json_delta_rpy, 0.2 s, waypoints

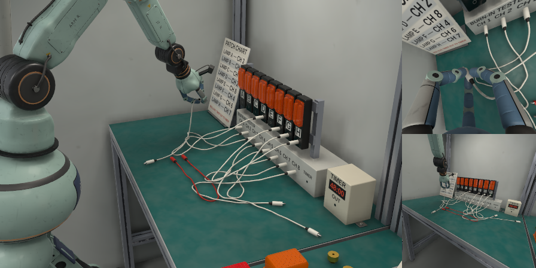R 551 297 158, 52 30 -80, -56 -58 -59, 8, tips 0 -14 144, 9 4 145, -11 5 145. Base. Camera 23 -1136 681, 32 86 -40, 94 -35 -2

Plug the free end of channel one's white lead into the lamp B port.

{"arm": {"position": {"x": 51.4, "y": -62.1, "z": -10.0}, "rotation": {"roll": 16.3, "pitch": -9.6, "yaw": -27.7}, "thumb": {"thumb_x": 0.0, "thumb_y": 15.3, "thumb_z": -8.1}, "index": {"index_x": -25.1, "index_y": -9.9, "index_z": -18.1}, "middle": {"middle_x": 26.0, "middle_y": -12.0, "middle_z": -19.0}}, "base": {"forward": 0.1, "left": 0.0, "turn_left": 0.0}}
